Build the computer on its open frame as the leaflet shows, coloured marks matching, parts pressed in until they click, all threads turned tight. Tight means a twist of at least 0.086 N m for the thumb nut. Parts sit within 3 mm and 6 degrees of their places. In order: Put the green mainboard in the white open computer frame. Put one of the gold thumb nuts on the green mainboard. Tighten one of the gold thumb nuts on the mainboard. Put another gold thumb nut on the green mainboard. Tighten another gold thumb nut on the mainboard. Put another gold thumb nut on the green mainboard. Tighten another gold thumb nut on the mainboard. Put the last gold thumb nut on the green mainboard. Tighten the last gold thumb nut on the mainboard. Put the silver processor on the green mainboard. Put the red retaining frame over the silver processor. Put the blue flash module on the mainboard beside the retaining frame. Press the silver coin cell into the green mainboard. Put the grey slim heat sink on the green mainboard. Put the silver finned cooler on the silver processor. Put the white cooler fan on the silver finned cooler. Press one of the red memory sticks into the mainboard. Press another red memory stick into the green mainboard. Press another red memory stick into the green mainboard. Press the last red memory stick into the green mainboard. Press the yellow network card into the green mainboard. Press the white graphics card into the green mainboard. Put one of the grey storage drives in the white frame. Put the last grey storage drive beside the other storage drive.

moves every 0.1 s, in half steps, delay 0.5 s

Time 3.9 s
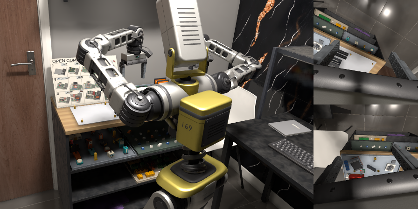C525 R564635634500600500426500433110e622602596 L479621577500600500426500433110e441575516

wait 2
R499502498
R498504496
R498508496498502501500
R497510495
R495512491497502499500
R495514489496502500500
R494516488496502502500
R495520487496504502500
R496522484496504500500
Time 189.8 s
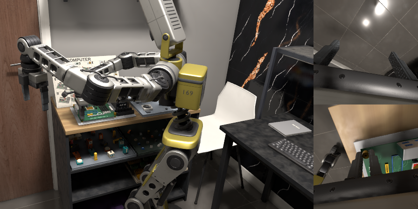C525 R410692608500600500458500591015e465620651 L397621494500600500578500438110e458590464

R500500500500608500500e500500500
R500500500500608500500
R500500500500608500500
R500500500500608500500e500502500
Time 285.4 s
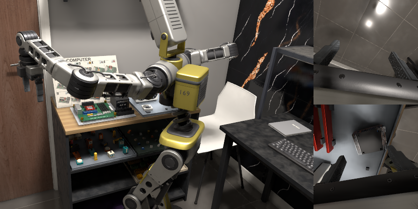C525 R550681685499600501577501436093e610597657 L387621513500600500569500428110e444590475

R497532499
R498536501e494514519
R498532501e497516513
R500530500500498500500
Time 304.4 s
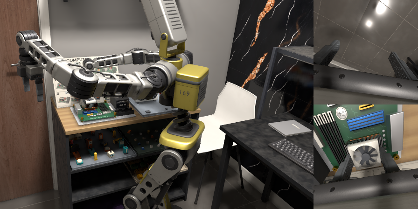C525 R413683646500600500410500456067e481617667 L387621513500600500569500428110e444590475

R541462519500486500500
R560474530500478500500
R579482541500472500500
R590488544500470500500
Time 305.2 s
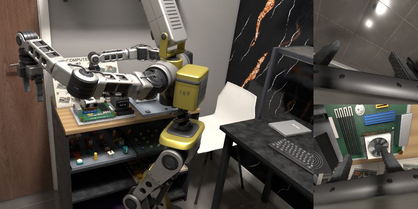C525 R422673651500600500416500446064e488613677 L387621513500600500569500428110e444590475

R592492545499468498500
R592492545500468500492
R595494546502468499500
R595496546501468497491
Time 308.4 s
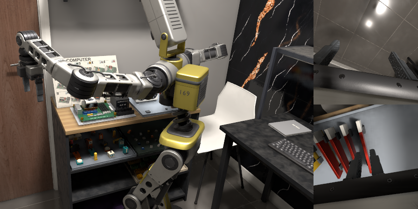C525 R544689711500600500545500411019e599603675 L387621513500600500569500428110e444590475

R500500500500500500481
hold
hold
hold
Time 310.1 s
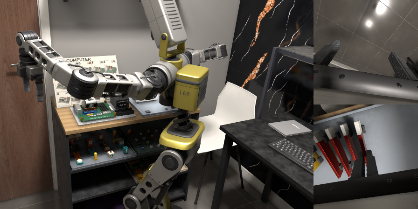C525 R544687712500600500545500411006e599603675 L387621513500600500569500428110e444590475

R447424471500520500500
R435438466500524500500e476508528
R423460459500530500500e461512542
R412482451498534501500e444510553
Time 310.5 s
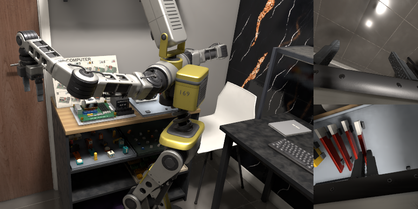C525 R542681711500600500543500410006e599603674 L387621513500600500569500428110e444590475

R406496447498536501500e429508559
R403500446500538500500
R403500446500538500500
R404500448498538501500
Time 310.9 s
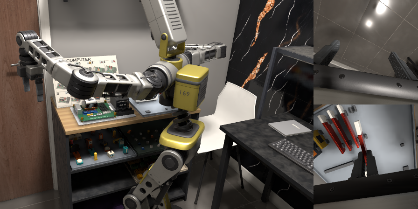C525 R531664704500600501528501404006e597603677 L387621513500600500569500428110e444590475

R406500447498540501500
R406502447501540502500
R404508448501538502500
R404512448501538502500e385506516
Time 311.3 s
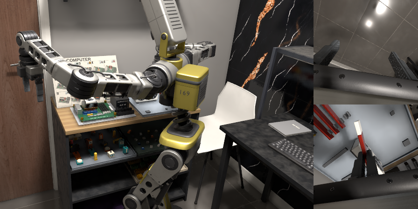C525 R510662693501600500502500400006e582605689 L387621513500600500569500428110e444590475

R406516447500538500500
R406518447499538503500
R406520447499536503500
R407520449500536500500
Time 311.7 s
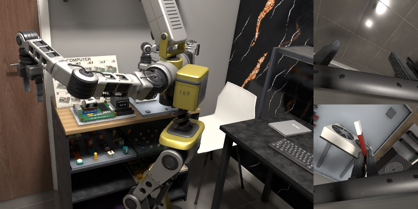C525 R489662681501600500473500404006e559607699 L387621513500600500569500428110e444590475

R407520449500538500500
R407522449501538502500
R407524449501536502500
R412528451499534503500
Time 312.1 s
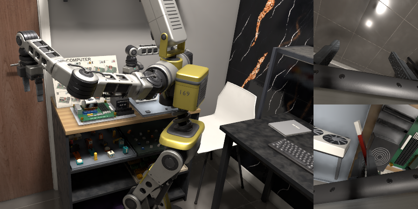C525 R468666669501600500446500416006e533609700 L387621513500600500569500428110e444590475

R425534459499530503500e433516451
R443542471501524502500e450516458
R467548483501514502500e469520471
R483548493500506500500
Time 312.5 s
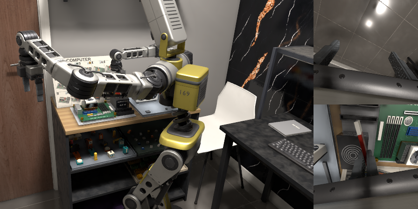C525 R450670659501600500427501431006e510613693 L387621513500600500569500428110e444590475

R493528499
hold
R501500502
hold
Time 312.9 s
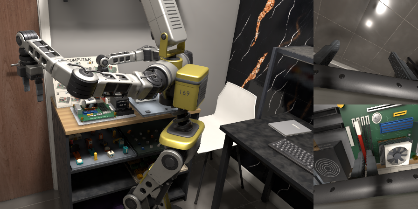C525 R432676648501600500413501451006e494617682 L387621513500600500569500428110e444590475

hold
R501508502
R501516502499502503500
R501516502
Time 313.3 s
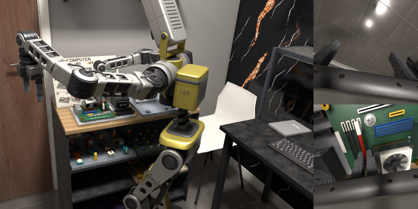C525 R429684646501600500411501455006e492620679 L387621513500600500569500428110e444589475

R503512501500500500500
R500508500
R499508498
R500510500
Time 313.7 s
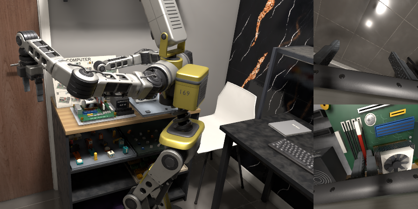C525 R429686647501600500411501455006e492620679 L387621513500600500569500428110e444589475

R500510500
hold
hold
R500504500
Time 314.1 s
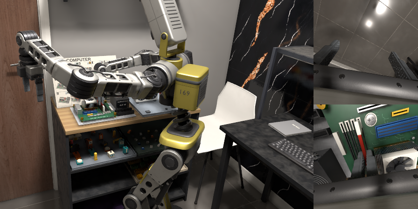C525 R429688647500600500410500456006e493622679 L387621513500600500569500428110e444589475

R502498499
R502496499
hold
R500502500
R500506500
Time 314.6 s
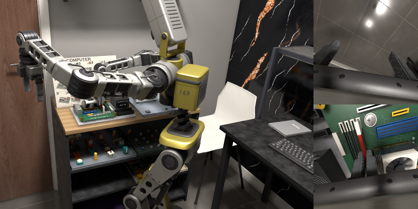C525 R429688647500600500410500456006e492622679 L387621513500600500569500428110e444589475

R500508500
R502510499
hold
hold
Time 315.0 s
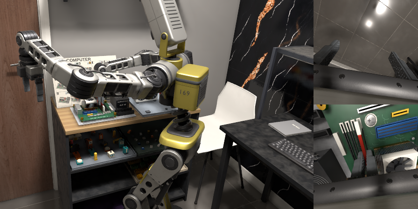C525 R429688647500600500410500456006e493622679 L387621513500600500569500428110e444590475

R501508502
R501512502
R501518502
R503522501
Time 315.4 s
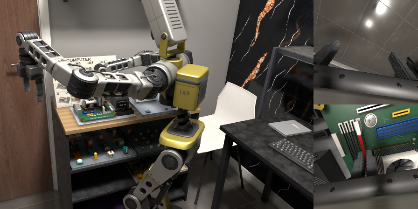C525 R429689647500600500411500455006e493623679 L387621513500600500569500428110e444589475

R503524501
R503526501
hold
hold
R503520501
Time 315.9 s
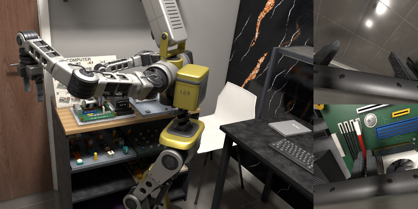C525 R429689647500600500410500455006e492623679 L388621513500600500569500428110e444589475

R503512501
R503506501
R503500501
R503498501
R502496499
